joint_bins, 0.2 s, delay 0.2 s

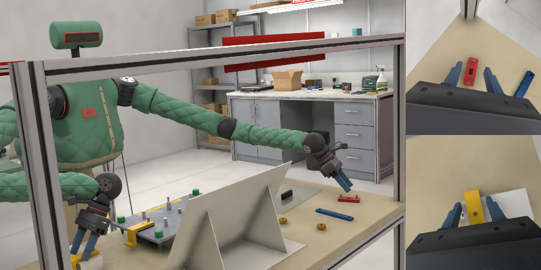R joints 46 66 -61 111 -132 111 138, 648 -543 63, -10 -55 -83, -98 18 0, 56. L joints 63 27 -57 55 -142 60 37, 1132 348 59, 59 12 -80, 20 -98 0, 50. Torso joints 754. Base. Camera 1702 -1301 616, -59 78 -18, 80 59 -8

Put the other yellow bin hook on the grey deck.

128 128 128 128 128 128 128 45 128 128 128 128 128 128 128 116 128 128 128 128
